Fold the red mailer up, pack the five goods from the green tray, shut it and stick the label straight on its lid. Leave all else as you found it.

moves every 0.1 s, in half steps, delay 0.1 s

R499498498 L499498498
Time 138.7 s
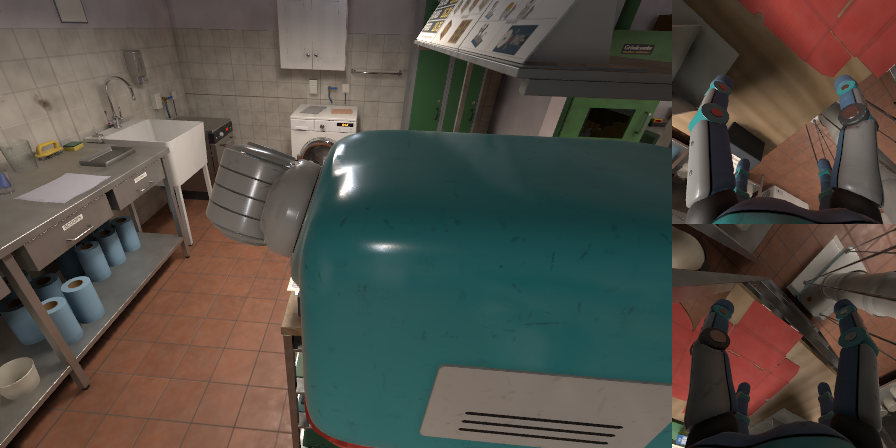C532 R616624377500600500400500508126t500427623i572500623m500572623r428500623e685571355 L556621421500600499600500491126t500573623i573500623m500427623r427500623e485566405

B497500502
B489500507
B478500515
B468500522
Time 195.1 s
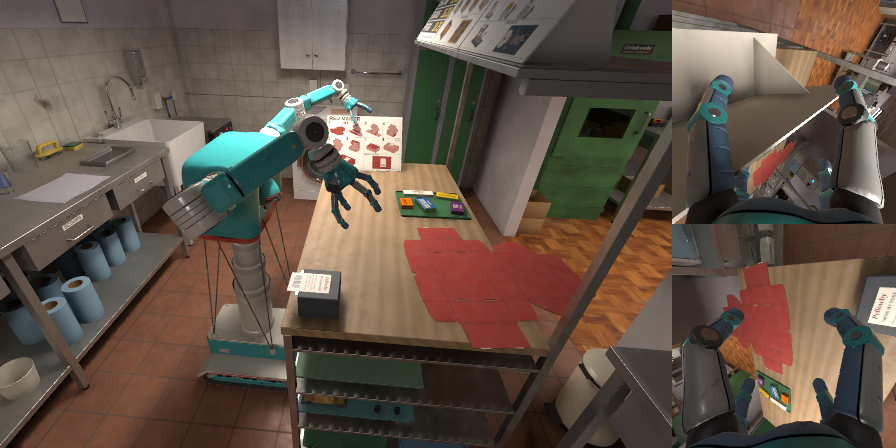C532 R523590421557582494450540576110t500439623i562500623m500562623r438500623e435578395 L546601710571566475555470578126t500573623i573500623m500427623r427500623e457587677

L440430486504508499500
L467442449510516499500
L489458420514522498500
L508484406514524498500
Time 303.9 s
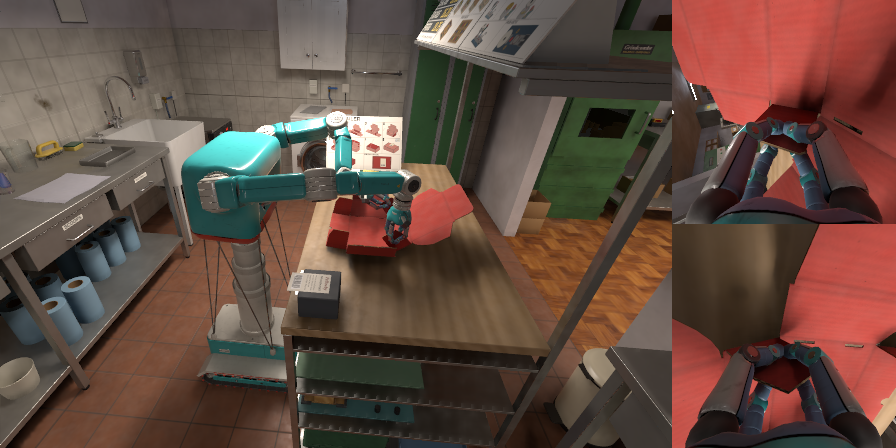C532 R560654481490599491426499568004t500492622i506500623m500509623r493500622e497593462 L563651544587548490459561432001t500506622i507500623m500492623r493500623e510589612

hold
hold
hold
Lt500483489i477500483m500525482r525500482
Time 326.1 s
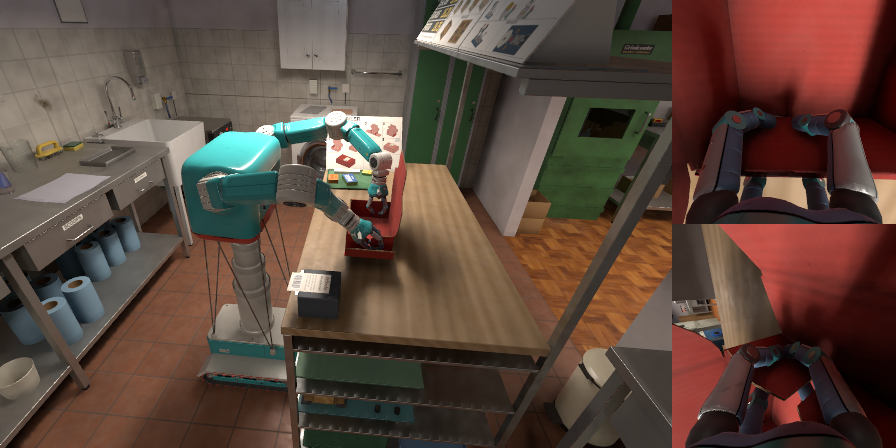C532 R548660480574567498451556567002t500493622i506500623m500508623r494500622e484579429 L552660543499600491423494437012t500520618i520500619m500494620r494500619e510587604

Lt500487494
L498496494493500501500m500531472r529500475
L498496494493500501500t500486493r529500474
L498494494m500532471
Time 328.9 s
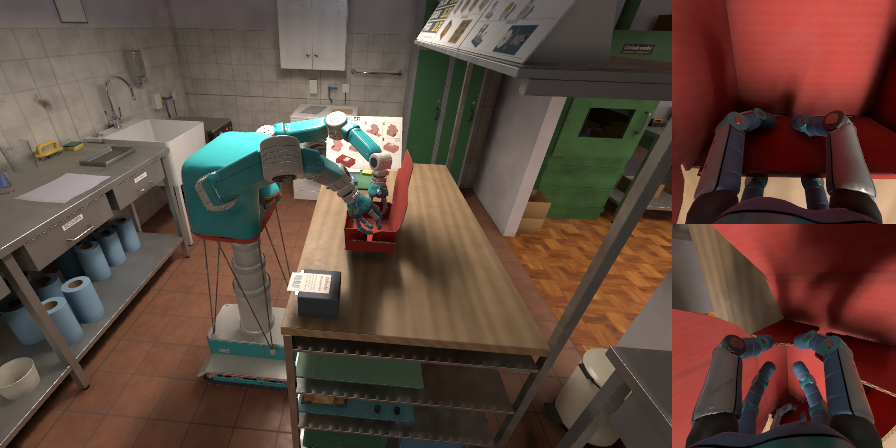C532 R542640481560580494451542576033t500477623i524500623m500524624r476500623e475563430 L552660542499599486423490437011t500519620i520500620m500495621r494500620e510588606

R469470553500500503500
R454464579501500507500t500505500i495500500m500494500r505500500 Lm500533467
R444474585502500514500t500505500i495500500m500495500r505500500
R445486587500500518500t500505500i495500500m500495500r505500500e514478565
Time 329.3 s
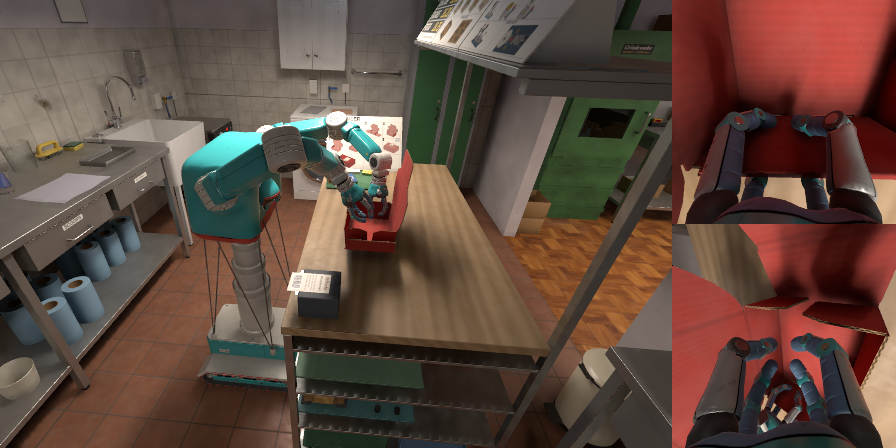C532 R535635493557582495450540577023t500482623i519500623m500518623r481500623e476559436 L552660542499599486423490437011t500519620i520500620m500495621r494500620e510588606

R455494592500500518500t500505500i495500500m500494500r505500500e518484577 Lt500489495i478500488m500533466
R470500600498500513500t500505500i494500500m500495500r506500500e523494588
R484504601494502505500t500505500i494500500m500495500r506500500e524504601 Lm500534465
R494508603493502501500t500505500i494500500m500494500r506500500e520510609 Lt500488494i477500487m500532468
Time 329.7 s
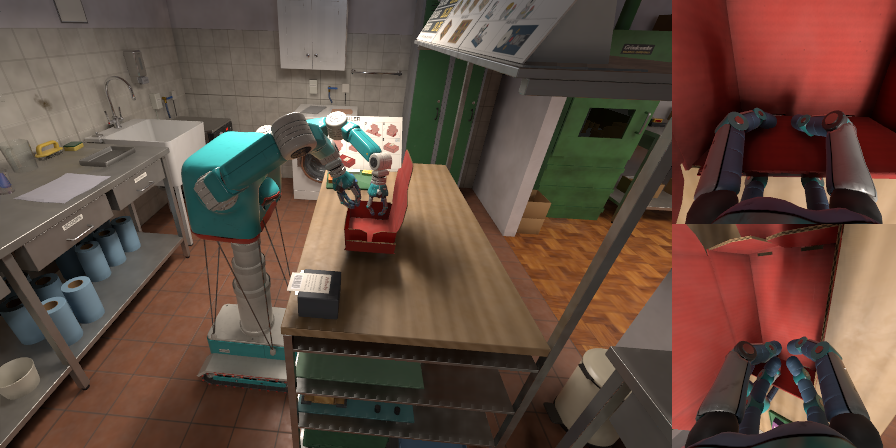C532 R526635514548588493446535576011t500488623i513500624m500512623r487500624e480556453 L552660542499599486423490437011t500520620i520500620m500495621r494500620e510588606

R499508603492502499500t500505500i494500500m500494500r506500500
R505516601492502499500t500505500i494500500m500494500r506500500
R509530596t500505500i494500499m500494499r506500499
R508528570497500500500t500503499i495500498m500495498r505500498 Lt500487493i476500485m500530473
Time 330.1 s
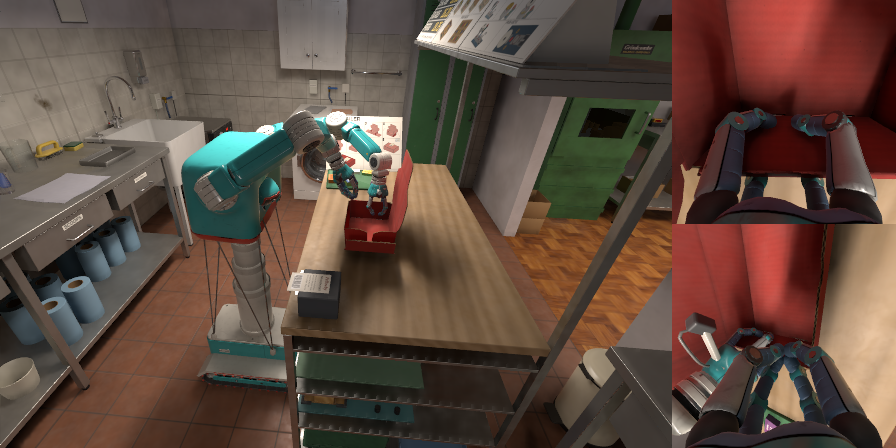C532 R527638537547587487447540575002t500493624i508500625m500508625r491500625e484560478 L552660542499599486423490437011t500519620i520500620m500495621r494500620e510588606

R503512531t500506497i491500495m500491495r509500495 Lt500488494i477500487m500533468
Rr509500495
Ri491500496 Lt500487493i476500485m500530473
Rm500492496 Lt500488494i477500487m500533467
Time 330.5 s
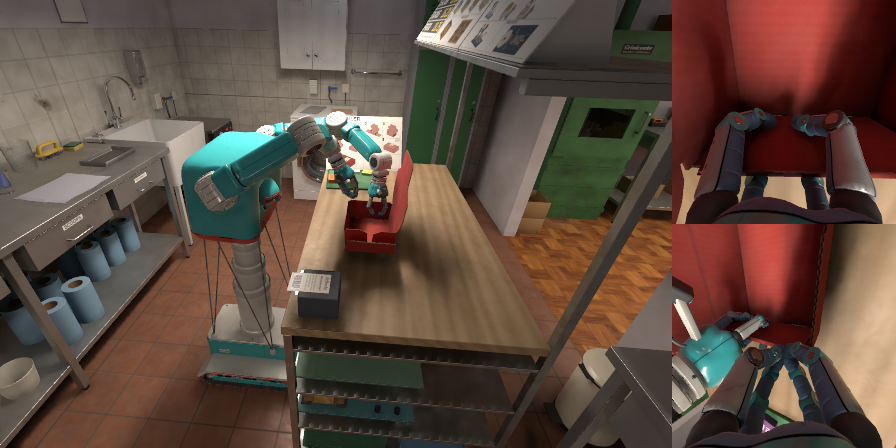C532 R528641543547587486447541574000t500493624i507500624m500506624r493500624e485565487 L552660542499599486423490437011t500519620i520500620m500495621r494500620e510588606

R500502500
R502510499 Lt500487493i476500485m500530473
R502516499 Lt500488494i477500487m500533467
R502518499
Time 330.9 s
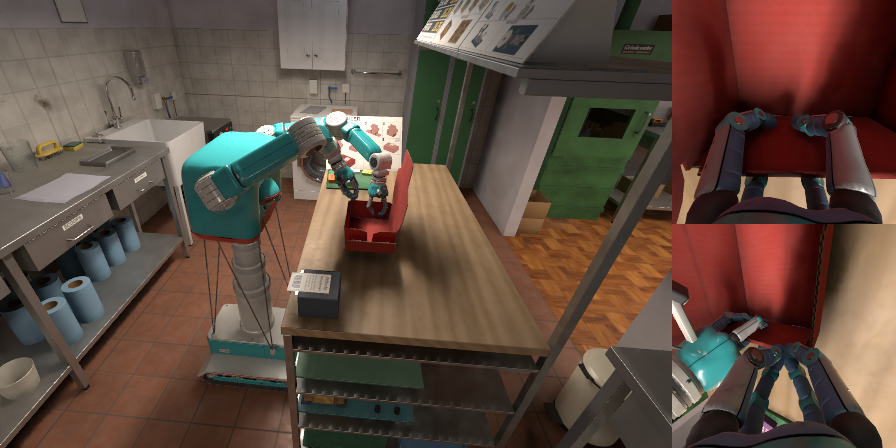C532 R529643543547587486447541575000t500493624i507500625m500507624r493500624e486566487 L552660542499599486423490437011t500519620i520500620m500495621r494500620e510588606

R499520498t500505497i492500496r508500496
R500524497e513524494 Lt500487493i476500485m500530473
R502524496i492500495m500496498e515526493 Lt500488494i477500487m500533467
hold
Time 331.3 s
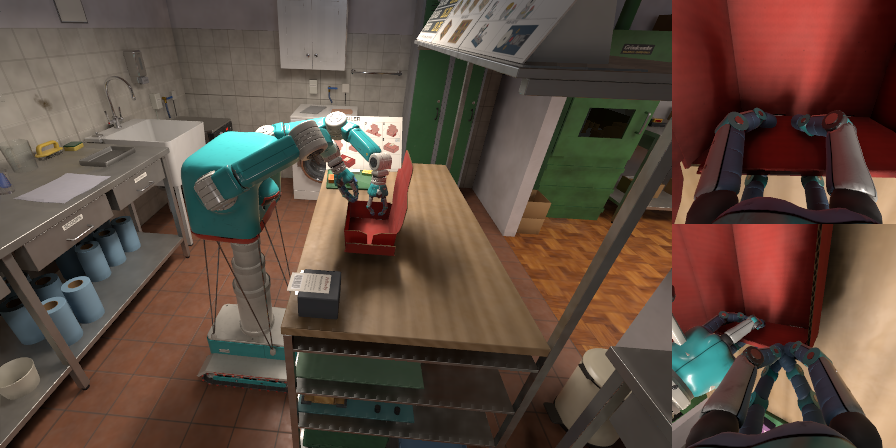C532 R528645543548587487447541575000t500492624i509500625m500501620r491500625e487568487 L552660542499599486423490437011t500520620i520500620m500495621r494500620e510588606

Rt500506497m500499500r509500495
hold
Rt500505497 Li478500487m500533466
R503520497 L498500501t500494497i488500494m500520485r516500489
Rm500500501 L498500501503500500500t500499500i499500500m500501500r501500500
R502520496t500505497m500501501r509500496 L499500498506500500500t500501500i501500500m500499500r499500500
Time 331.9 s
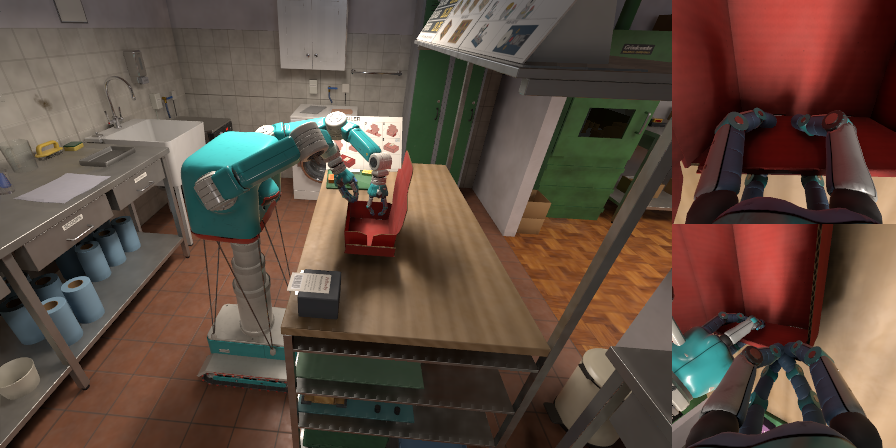C532 R528646543548587486447541575000t500492624i509500625m500500620r491500625e488569486 L552660542499599486423490437012t500520620i520500620m500495621r494500620e510588606

R502520496 L499500498506500500500
R503520497 L500500500506500500500
R503522500t500505497 L503498500506500500500
Rm500502501 L502498499504500499500
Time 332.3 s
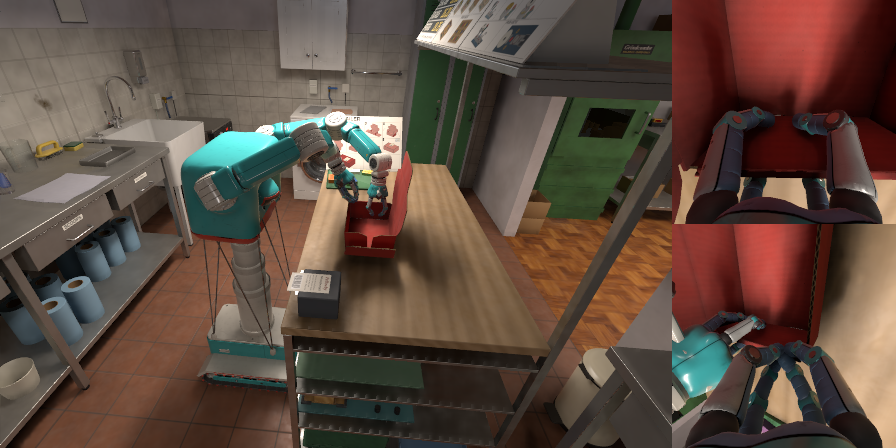C532 R528646543548587486447541575000t500492624i509500624m500500619r491500625e488569486 L551660542499600491423493436016t500521620i522500621m500492622r492500621e510588603

R503524497t500504498
Rt500504498
Li498500500m500502499
hold
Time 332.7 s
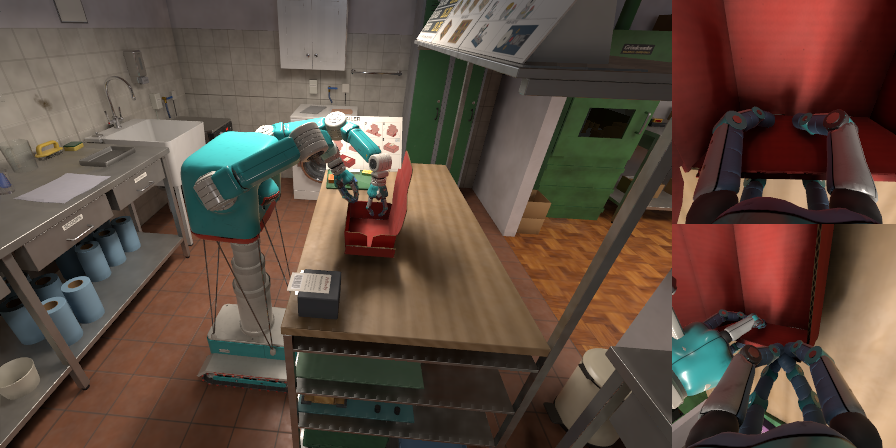C532 R529646543548586486448541575000t500491624i509500624m500500619r491500625e488570486 L551660542500600493423495436016t500521620i522500621m500492622r492500621e510587602

hold
Lt500507501i505500500m500491500r490500500
Ri491500496m500502502 Lt500511502i509500501m500479500r480500501
Lt500511502i511500502m500476500r476500501
Rm500503502 Lt500505502i506500502m500485501r486500502
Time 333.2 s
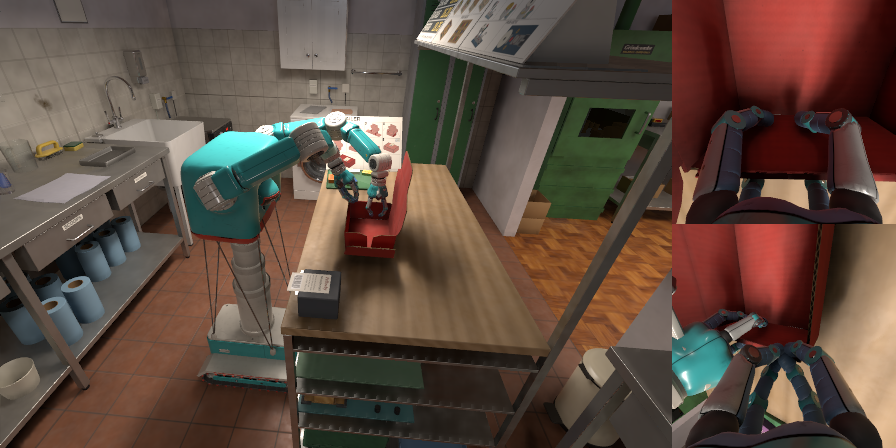C532 R529646543549586486448541575000t500491624i509500624m500500619r491500625e488570486 L551660542500600492423495436027t500527621i525500621m500486622r485500621e510587602

Rt500503498 Lt500499501i500500501m500495501r495500501
Lt500495500i497500500
L503486500t500496500m500501501
L503464500i498500500
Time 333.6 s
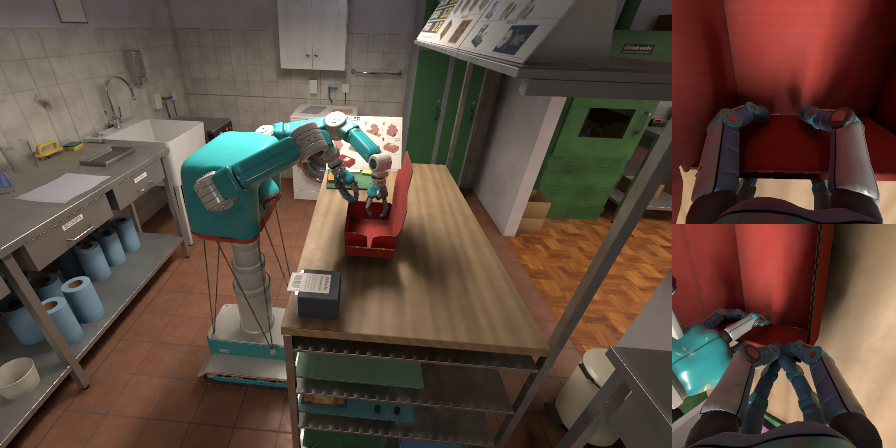C532 R529646543549586486448541575000t500491623i509500624m500500619r491500625e488570486 L551660542500600492423495436045t500530623i530500623m500472623r472500623e510587602

L502448499498500501500
L502444499
L502444499
L500446497497500500500
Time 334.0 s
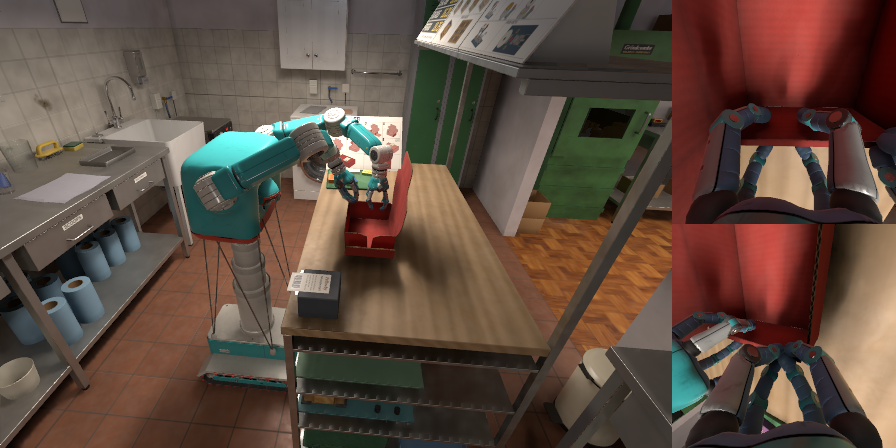C532 R529646543549586486448541574000t500491623i509500624m500500619r491500625e488570486 L551650541499600492423494436042t500528623i528500623m500472623r472500623e509583603

L501456486
L504478468
L507500465
Rr510500495 L506512482
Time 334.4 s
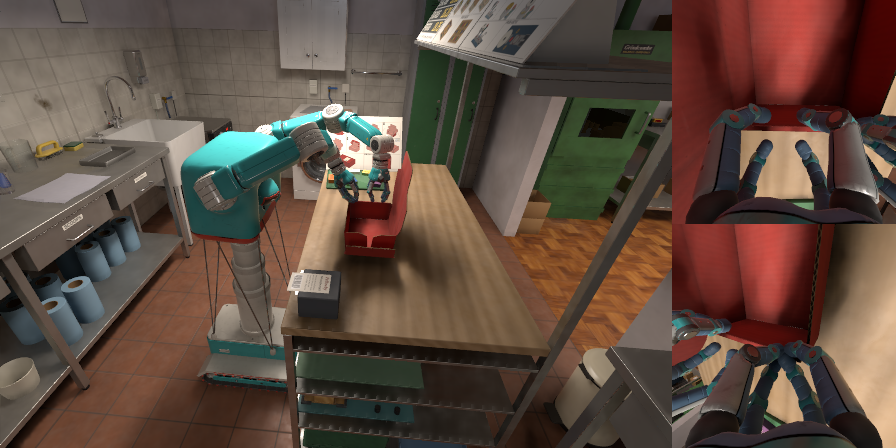C532 R529646543549586486448541574000t500491623i509500624m500500619r491500625e488570486 L551641538500600491423494437042t500528623i528500623m500472623r472500623e508580600

Rt500503498 L503518497
Rm500504501 L503520500
L502520499e500502494
Rr510500496 L500526500r500500501e503506495
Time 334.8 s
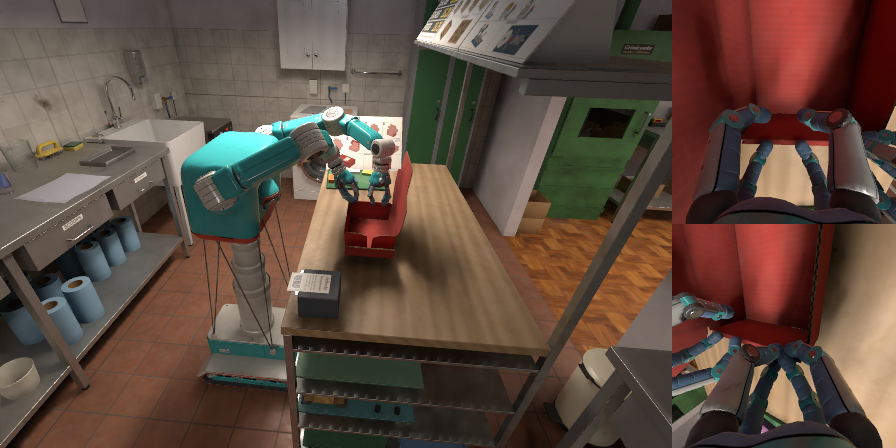C532 R529646543549586486448541574000t500491623i509500624m500500619r491500624e488570486 L552644535500600491423494436042t500528623i528500623m500472623r472500622e509581598

Rm500503502 L501530502
Ri490500496 Lr500500502
hold
L501528502r500500503
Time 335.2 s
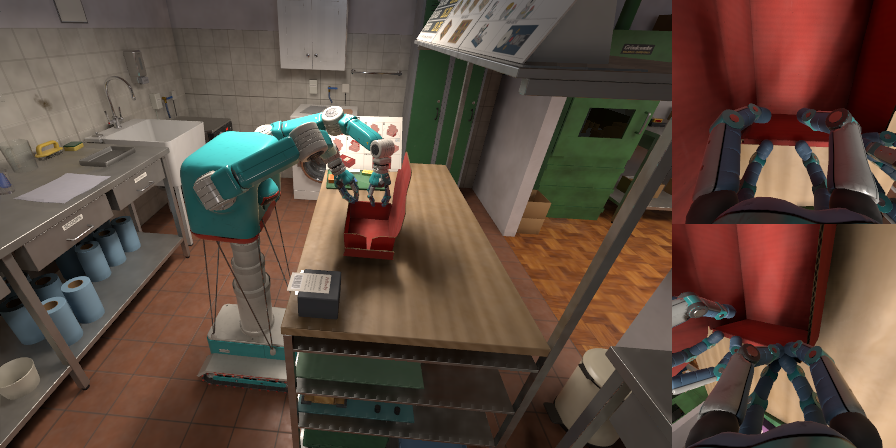C532 R529646543549586486448542575000t500492623i509500625m500502618r491500624e488570486 L552644535500600491423495436042t500528623i528500623m500473622r472500621e508581597

Lm500499502
Ri490500495
Lr499500503
Rt500503499 Lm500498502r499500503
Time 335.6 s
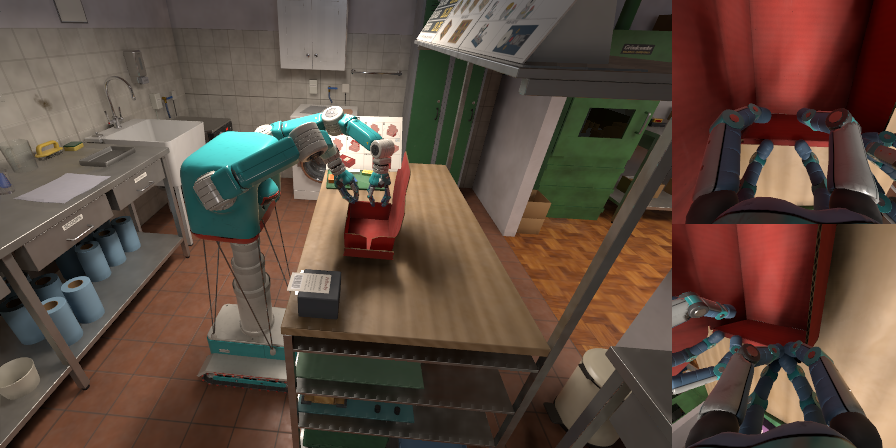C532 R529646543549586486448542575000t500492623i509500625m500502619r491500624e488570486 L552644535500600491423495436041t500528623i528500623m500473622r473500622e508581597

hold
Rt500500499i493500496m500505502r507500496 L503530500r498500503
Rt500490501i504500498m500515504r496500498 L503532500
Rt500481501i514500499m500526505r485500499 Lm500497502r498500503
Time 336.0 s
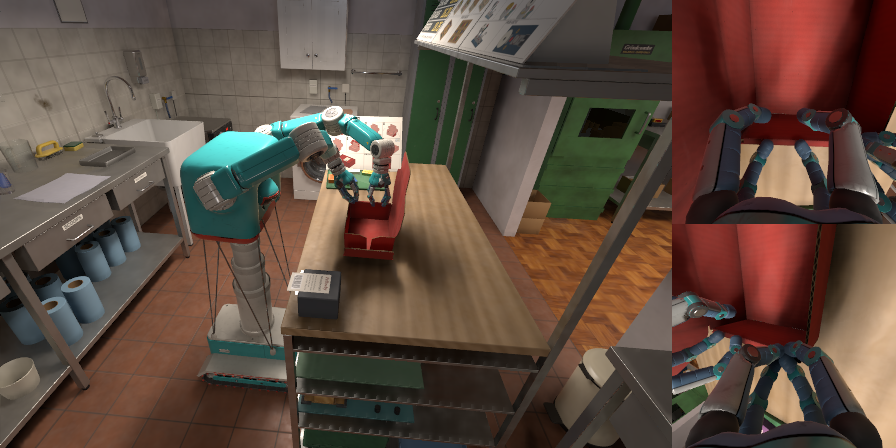C532 R529646543549586486448542575000t500491623i509500625m500502619r491500624e488570486 L552644535500600492423495436041t500528623i528500623m500473623r473500622e508581597

Rt500480501i517500499m500529505r483500499 Lr497500504
R496494490501500504500t500487500i520500500m500534508r484500500
R489458472504498505500t500495499i522500501m500536509r491500500
R490444443507498505500t500500499i516500501m500532507r496500500 L501530502m500496502
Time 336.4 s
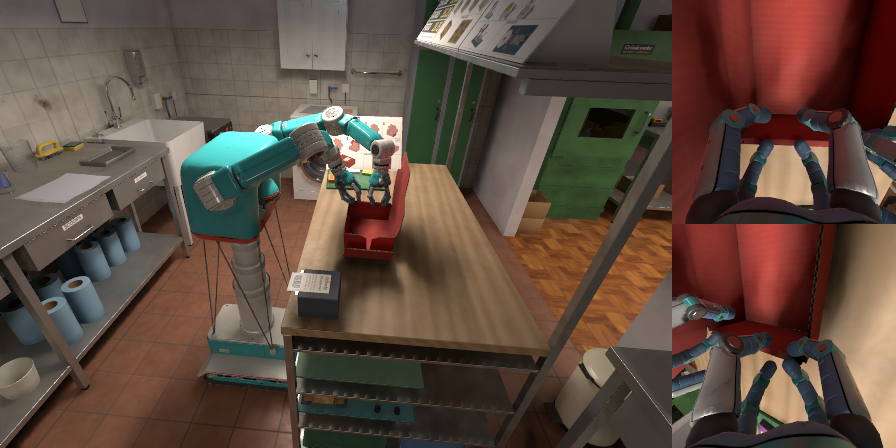C532 R529646542548587486448541575026t500472624i518500621m500512617r477500623e488569485 L552644535500600492423495436041t500528623i528500623m500473623r473500622e508581596

R498454412510498505500t500501500i503500501m500511502e489460396 L501526502r496500504
R502468398512498505500i497500501m500495500e486470380 L501520502
R502470395514498507500t500501500m500490499e481482374 L501518502m500495502
R504472394514498507500t500501500m500491499e472492373 L501516502r495500503
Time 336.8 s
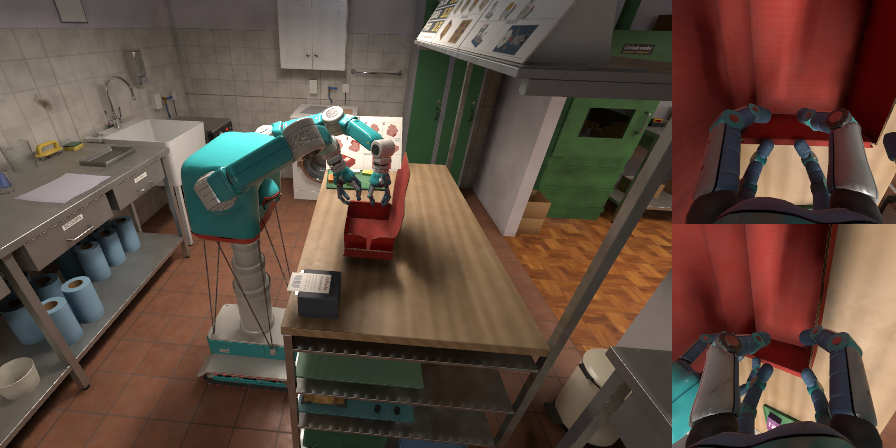C532 R527636525545589493445533577052t500472623i530500623m500537624r473500623e486561463 L552644535499600492423494436041t500528623i528500623m500473623r474500623e508581596

R505476393512498505500m500494499e464502378 Lr494500503
R506480394512498505500e458510383
R509484394512496505500m500498500e451516391
R511486393512496505500t500501500m500498500e447522398 Lr493500502
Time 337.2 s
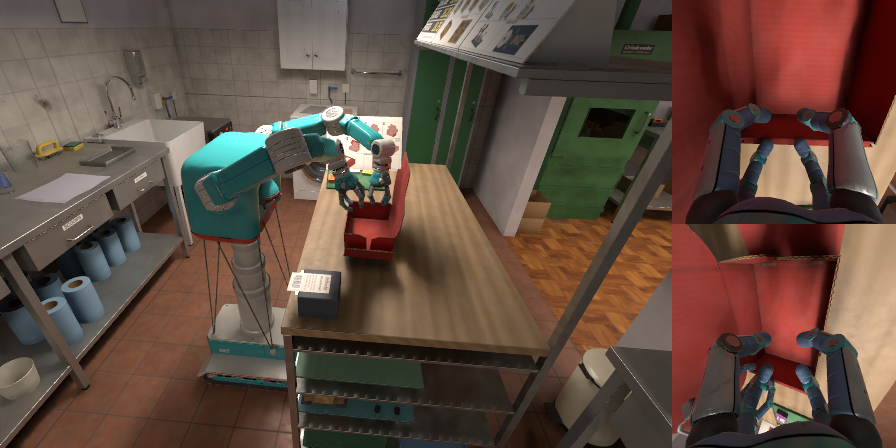C532 R527631501541591504443523579042t500473623i527500623m500528623r473500623e478561436 L552644535499600491423494436042t500528623i528500623m500473624r474500624e508581597

R512488392511498506500e444526408
R514490393511498504500e441526419
R514492393511498504500e440528428 Lm500495501r493500502
R512498392512498505500e439530436
